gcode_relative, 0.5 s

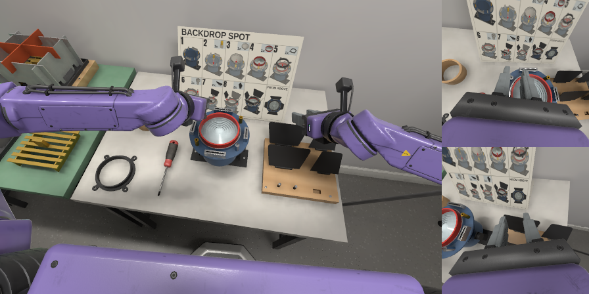R 507 -194 964, 73 24 -64, 30 -95 -1, 34. L 515 93 989, 74 -20 -65, -24 -97 2, 25. Base. Head 4 59. Camera 118 6 1416, 51 4 -86, 8 -100 0

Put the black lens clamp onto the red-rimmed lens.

T2 G91 G1 X-12.8 Y114.9 Z-37.7 A0.4 B-0.3 C3.7 S24.6
